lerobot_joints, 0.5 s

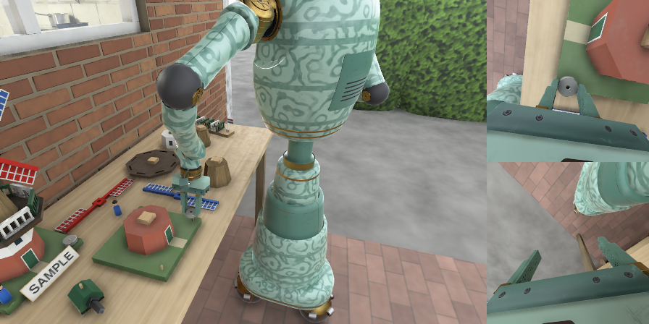R joints -37 -3 20 134 150 118 124, 133 -320 887, -1 0 -100, 0 100 0, 110. L joints -46 65 -17 108 44 -60 -1, 70 469 804, -10 18 -98, 86 51 0, 37. Torso joints 476. Base. Camera -561 805 1402, 64 -57 -51, -67 -74 -1
{"right_j1.pos": -36.8, "right_j2.pos": -3.3, "right_j3.pos": 19.7, "right_j4.pos": 133.5, "right_j5.pos": 150.2, "right_j6.pos": 118.0, "right_j7.pos": 123.5, "right_grip.pos": 100, "left_j1.pos": -46.1, "left_j2.pos": 65.3, "left_j3.pos": -17.2, "left_j4.pos": 107.8, "left_j5.pos": 43.8, "left_j6.pos": -59.8, "left_j7.pos": -1.2, "left_grip.pos": 33, "t1.pos": 475.9, "forward.pos": 0.0, "left.pos": 0.0, "turn_left.pos": 0.0}

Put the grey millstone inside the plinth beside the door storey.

{"right_j1.pos": -36.8, "right_j2.pos": -3.3, "right_j3.pos": 19.7, "right_j4.pos": 133.5, "right_j5.pos": 150.2, "right_j6.pos": 118.0, "right_j7.pos": 123.5, "right_grip.pos": 100, "left_j1.pos": -45.4, "left_j2.pos": 63.8, "left_j3.pos": -18.2, "left_j4.pos": 106.0, "left_j5.pos": 42.6, "left_j6.pos": -58.8, "left_j7.pos": -2.2, "left_grip.pos": 24, "t1.pos": 475.9, "forward.pos": 0.2, "left.pos": -0.1, "turn_left.pos": 0.0}
